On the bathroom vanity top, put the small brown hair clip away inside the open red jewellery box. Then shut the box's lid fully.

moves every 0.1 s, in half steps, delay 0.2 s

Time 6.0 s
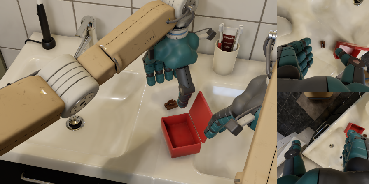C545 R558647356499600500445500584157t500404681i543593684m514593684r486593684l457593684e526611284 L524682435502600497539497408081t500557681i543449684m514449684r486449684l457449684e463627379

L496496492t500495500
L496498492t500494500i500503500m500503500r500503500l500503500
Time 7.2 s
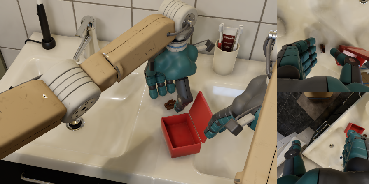C545 R558647356499600500445500584157t500404681i543593684m514593684r486593684l457593684e526611284 L524693435501600497540497408047t500539681i543467684m514467684r486467684l457467684e464629377

L494506492t500495499i500503500m500503500r500503500l500503500
L494504490t500501501i500499500m500499500r500499500l500499500
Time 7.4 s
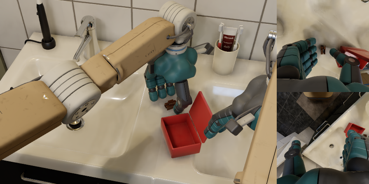C545 R558647356499600500445500584157t500404681i543593684m514593684r486593684l457593684e526611284 L524695435501600497540497408040t500534679i543468683m514468683r486468683l457468683e464630377

L494504490
L494502490i500499500m500499500r500499500l500499500
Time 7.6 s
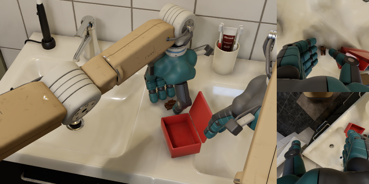C545 R558647356499600500445500584157t500404681i543593684m514593684r486593684l457593684e526611284 L524696435501600497540497408039t500534680i543469683m514469683r486469683l457469683e464629377

hold
hold
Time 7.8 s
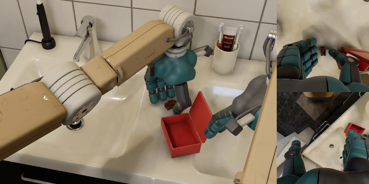C545 R558647356499600500445500584157t500404681i543593684m514593684r486593684l457593684e526611284 L524696435501600497540497408040t500535680i543469683m514469683r486469683l457469683e465629376

L492502490i500499501m500499501r500499501l500499501
R498498494500500500500 Li500498501m500498501r500498501
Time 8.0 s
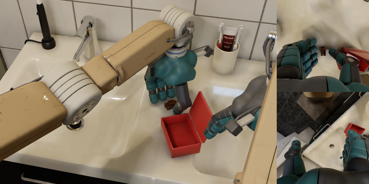C545 R558647355499600500445500584157t500404681i543593684m514593684r486593684l457593684e526611284 L524696435501600497540497408041t500535680i543469683m514469683r486469683l457469683e465629376

Ll500498501
hold
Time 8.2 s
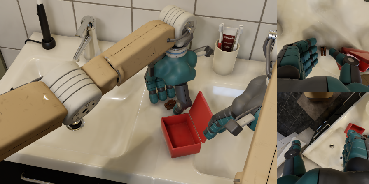C545 R557647355499600500445500584157t500404681i543593684m514593684r486593684l457593684e526610284 L524696435501600498540497408041t500535680i543469683m514469683r486469683l457469683e465629376

Lt500497500i500503500m500503500r500503500l500503500
Lt500491500i500509500m500509500r500509500l500509500
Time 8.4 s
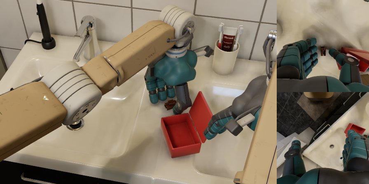C545 R558647355499600499445500584157t500404681i543593684m514593684r486593684l457593684e526610284 L524696435501600498540497408041t500535680i543468683m514468683r486468683l457468683e465629376

Lt500488500i500512500m500512500r500512500l500512500
L494502486t500488500i500512500m500512500r500512500l500512500
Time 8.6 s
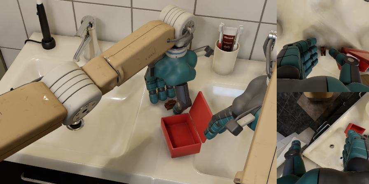C545 R558647355499600499445500584157t500404681i543593684m514593684r486593684l457593684e526610284 L524696436501600498540498408036t500533680i543471683m514471683r486471683l457471683e465629376

Li500506500m500506500r500506500l500506500
Lt500495498
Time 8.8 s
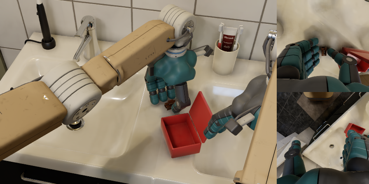C545 R558647356499600499445500584157t500404681i543593684m514593684r486593684l457593684e526610284 L524696436501600498540498408021t500526680i543479683m514479683r486479683l457479683e465629376

R496496494 Lt500489496i500504499m500504499r500504499l500504499
Lt500484493i500507497m500507497r500507497l500507497
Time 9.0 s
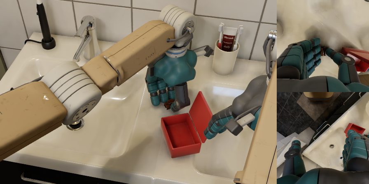C545 R558647355499600500445500584157t500404681i543593684m514593684r486593684l457593684e526610284 L524696435501600498540498408016t500523680i543481683m514481683r486481683l457481683e465629376

L494500486
R496498492 L494490486i500508497m500508497r500508497l500508497
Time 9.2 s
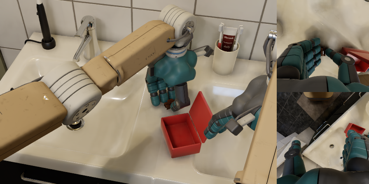C545 R558647356499600500445500584157t500404681i543593684m514593684r486593684l457593684e526610284 L524696435501600498540498408013t500521679i543482683m514482683r486482683l457482683e465629376

L494480488t500486495i500507498m500507498r500507498l500507498
L492480490i500506498l500506498
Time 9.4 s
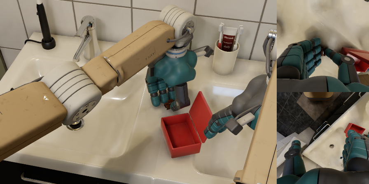C545 R558647356499600500445500584157t500404681i543593684m514593684r486593684l457593684e526610284 L524696435501600497540497408012t500520679i543482683m514482683r486482683l457482683e464630376

L492486490
hold
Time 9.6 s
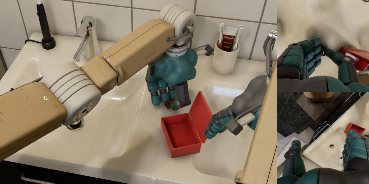C545 R558647356499600500445500584157t500404681i543593684m514593684r486593684l457593684e526610284 L524695435501600497540497408012t500520679i543482683m514482683r486482683l457482683e464630377

hold
hold
